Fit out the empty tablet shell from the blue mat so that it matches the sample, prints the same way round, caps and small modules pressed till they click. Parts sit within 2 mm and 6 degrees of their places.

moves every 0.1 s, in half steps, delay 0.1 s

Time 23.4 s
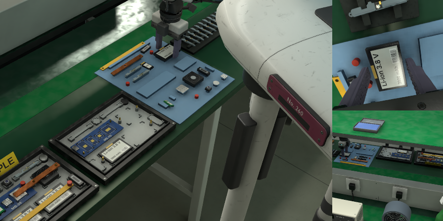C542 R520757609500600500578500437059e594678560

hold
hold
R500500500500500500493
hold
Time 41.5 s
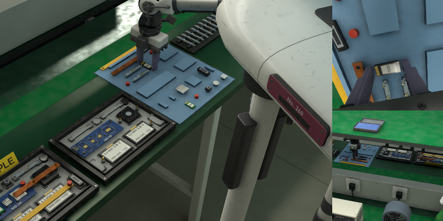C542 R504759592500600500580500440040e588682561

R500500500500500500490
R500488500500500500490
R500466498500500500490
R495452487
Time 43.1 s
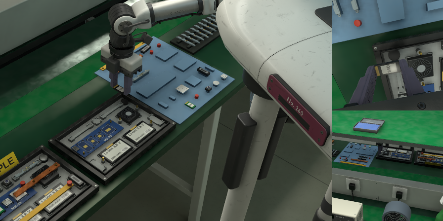C542 R483747541500600501579500438039e569672562

R459506402498502500500
R459506402
R461506402
R460508404e420512482
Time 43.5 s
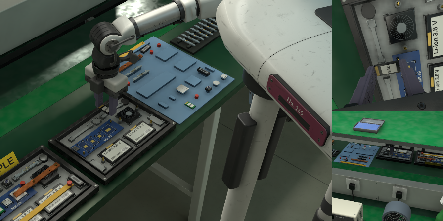C542 R475748521500600500578500438039e553673560

R461508408500502502500e421516478
R466508418
R471508433
R481506455
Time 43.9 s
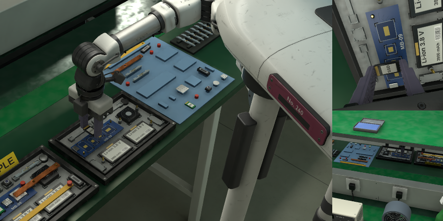C542 R468750502500600500578500437039e538676555

R492502480
hold
hold
hold
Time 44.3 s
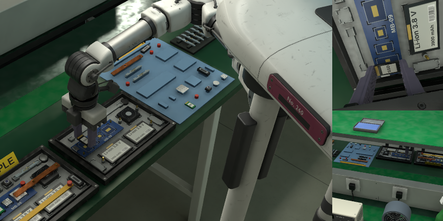C542 R466750498500600500577500437039e536676554

hold
R500508500
R500516500
R500520500
R500516500
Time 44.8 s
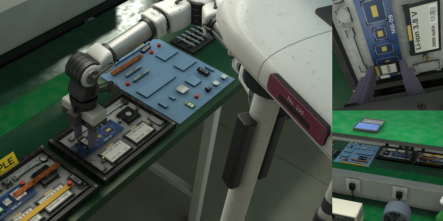C542 R466752498500600500578500437039e536677554

R500514500
R500514500
R500514500
R500516500
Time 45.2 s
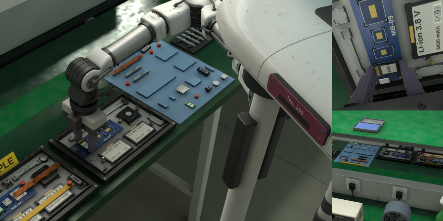C542 R466755498500600500578500437039e535678554

R500522500
R500526500
R500528500
R502526500
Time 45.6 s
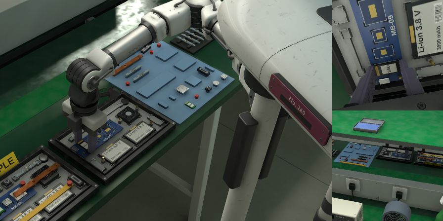C542 R466755498499600500578501437039e535679554

R502514500
R502504500
R502502500
hold
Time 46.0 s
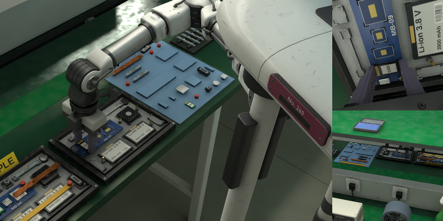C542 R466755498500600500578500437039e535679554

hold
R500502500500500500510
R500502500500500500504
R500494500
R500480500
R514468511
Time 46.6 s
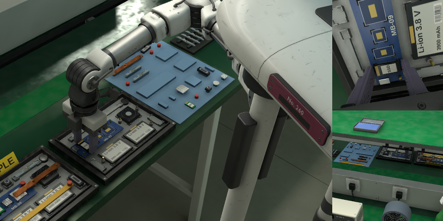C542 R466754498500600500578500437049e536678554

R538466526
R563474543
R582484558
R593494564500502498500
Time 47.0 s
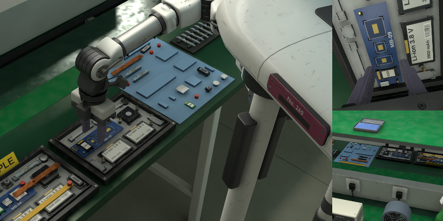C542 R475748505499600500578501437043e551673559

R595498566
R595502566e624498511
R595506566
R595506564
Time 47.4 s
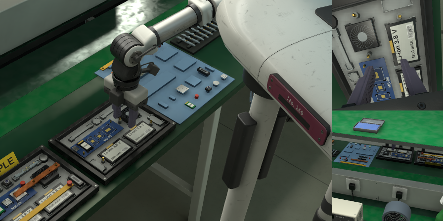C542 R495748519499600500577501436043e577672562

R595506566
R595508566500502498500
R593510566
R591510563
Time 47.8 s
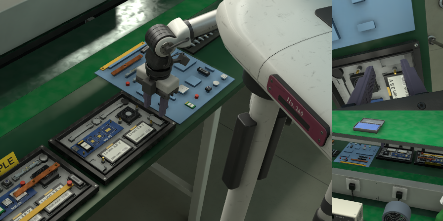C542 R515749533500600500577500436043e604670556

R590512561
R581510555
R564510546
R543508531
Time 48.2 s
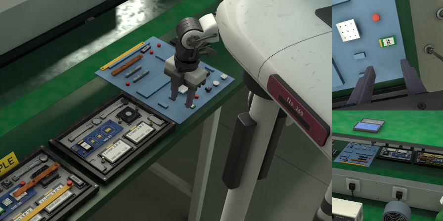C542 R533751545500600500577500436043e622669547

R520504514
hold
hold
R498514500500502500496
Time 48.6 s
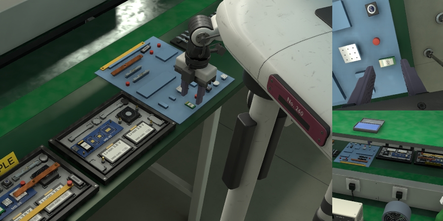C542 R537752548500600500576500436043e624669545

R498526500
R498528500
R500522500
R500516500
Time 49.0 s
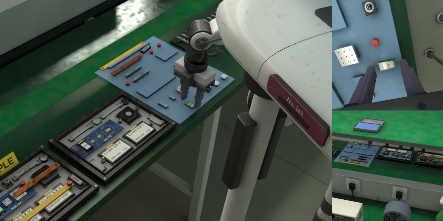C542 R536757548500600500576500435039e624672546

R500510500
R500504500
hold
hold
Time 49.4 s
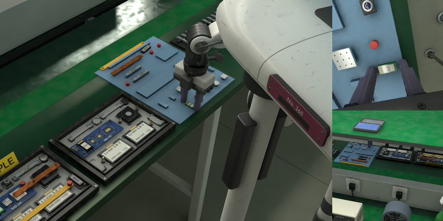C542 R536758548500600500576500435039e623673547

R500500500500500500461
hold
hold
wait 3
R500488500
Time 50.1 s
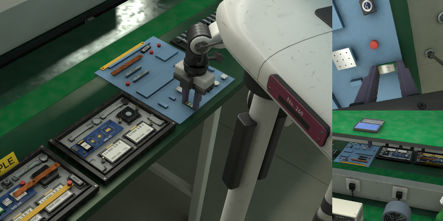C542 R536758548500600500576500435029e623673547

R500468500
R489454492
R469452480
R444462462e449490530
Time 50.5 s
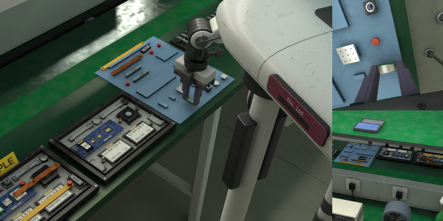C542 R535751547500600500576500435029e622668547

R424474450500498500500e422500543
R413486444
R410494441
R410498441
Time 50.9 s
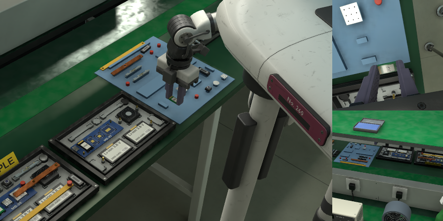C542 R519746536500600500576500436029e603668557

R410500441
R410502439
R410504441500498502500
R410506441
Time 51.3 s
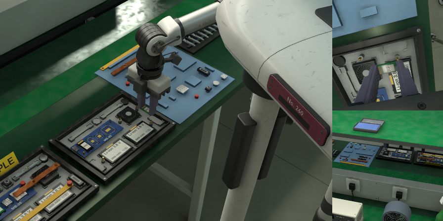C542 R500747523500600500576500436029e577670562

R410508441
R412508441
R413510444
R424508450
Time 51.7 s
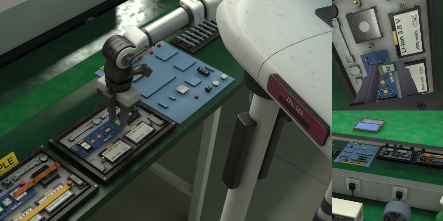C542 R481748511500600500577500436029e553672560

R439508459e428520481
R459506473
hold
R496500497
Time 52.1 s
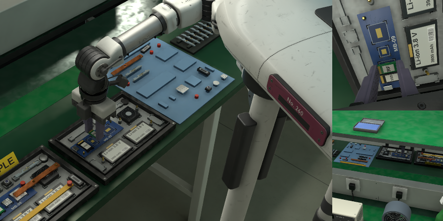C542 R470750503500600500577500436029e542675557

hold
R500500500500498500500
hold
hold
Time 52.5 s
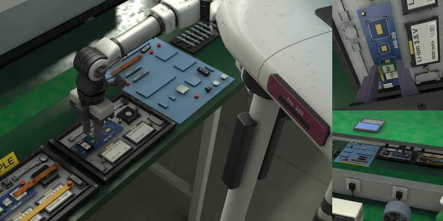C542 R470750503500600500577500437029e542675557

R500508500
R500516500
R500518500
R500516500
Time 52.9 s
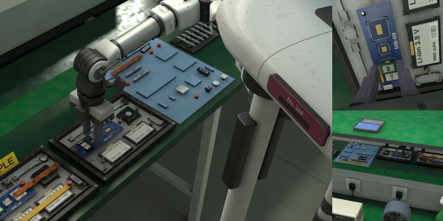C542 R470752503500600500577500437029e541676557

R500514500
R500514500
R500514500
R500514500
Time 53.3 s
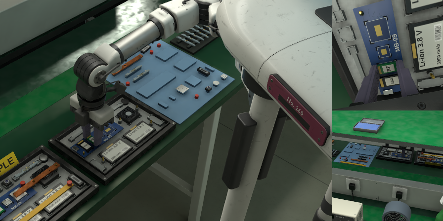C542 R470755503500600500578500437029e541677557

R500520500
R500526500
hold
hold
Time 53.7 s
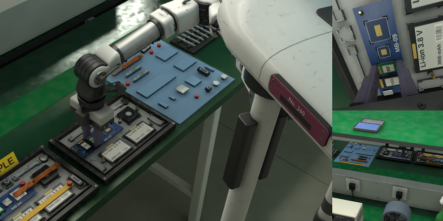C542 R470755503499600501578501437029e541678557

R500514500
R500506500
R500504500
hold
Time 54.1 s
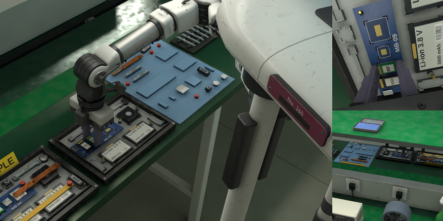C542 R470755503500600500578500437029e541677557

R500502500
hold
hold
R500498500
R500496500
R500496500
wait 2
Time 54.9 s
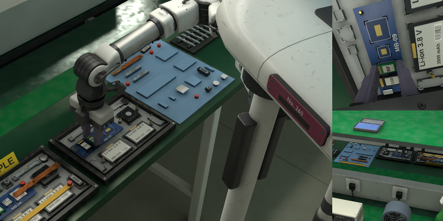C542 R470754503500600500578500437029e541677557

hold
R500502500
R500504500
R500504500
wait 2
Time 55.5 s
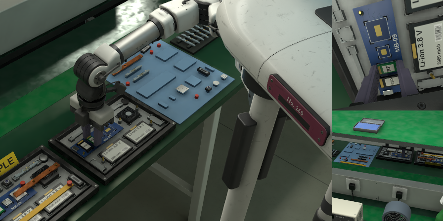C542 R470755503500600500578500437029e541677557

R500500500500500500510
R500500500500500500504
hold
R500492500
R502484500
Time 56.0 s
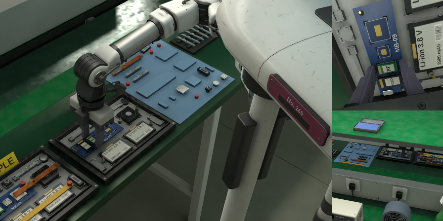C542 R470754503500600500578500437033e541677557

R502486500
hold
hold
hold
hold
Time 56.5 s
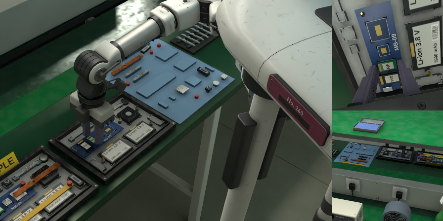C542 R470753503500600500578500437033e542676557

hold
R500500500500500500467
hold
hold
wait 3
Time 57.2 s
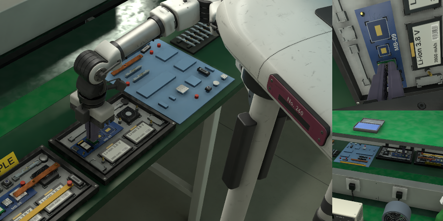C542 R470753503500600500578500437000e542676557

R500504502
R500510502
R500516500
R498520498
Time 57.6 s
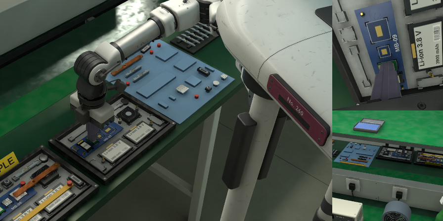C542 R470754503500600500577501437000e541677557

R500522500
R500530500
R500534500
R500534500
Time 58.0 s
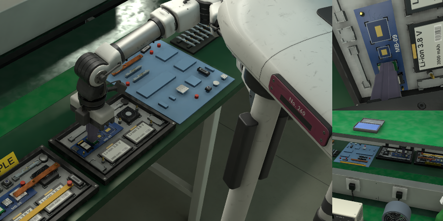C542 R470754503499600501578501437000e541677557

R498524500
R500506500
R500496500
hold
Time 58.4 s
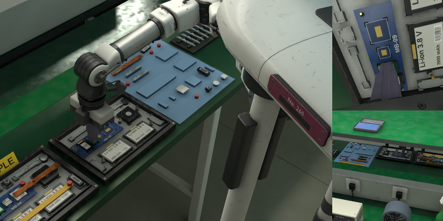C542 R470754503500600500578500437000e541677557

hold
hold
hold
hold
R500490498500500500539
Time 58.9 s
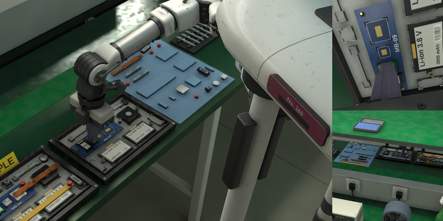C542 R470754503500600500578500437000e542677557

R504480503
R520470520
R541466541
R563474560
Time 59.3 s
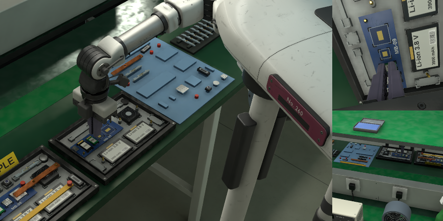C542 R474748507500600500578500437019e548673559

R575484574
R582494580
R582498580
R582502580
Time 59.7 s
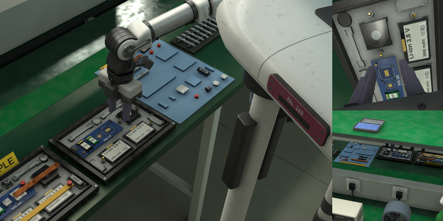C542 R491746524499600500577501437039e572670562

R582504580500500498500
R584506580
R584508580e606502479
R582508580e601506474
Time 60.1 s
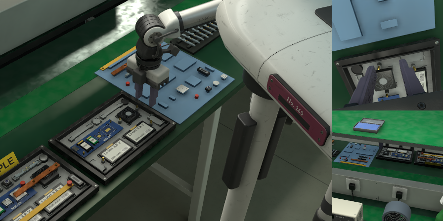C542 R508747541500600500578500437039e596670559

R580508579
R578510577
R575510572
R563510562
